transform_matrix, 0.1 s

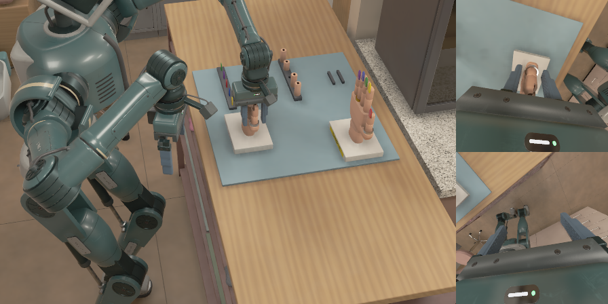R 353 -298 1219, 0 0 -100, 0 -100 0, 110. L 484 54 1004, 1 0 -100, -94 -34 -1, 40. Base. Camera 619 -1283 2215, -11 70 -70, 99 15 0
right matrix: 1.000 0.000 0.005 0.353 0.000 -1.000 -0.002 -0.298 0.005 0.002 -1.000 1.219; gripper: 0.110
left matrix: 0.343 -0.939 0.006 0.484 -0.939 -0.343 0.005 0.054 -0.002 -0.008 -1.000 1.004; gripper: 0.040
base: 0.000 0.000 0.000

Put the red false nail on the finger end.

left matrix: 0.343 -0.939 0.007 0.483 -0.939 -0.343 0.005 0.059 -0.002 -0.008 -1.000 1.033
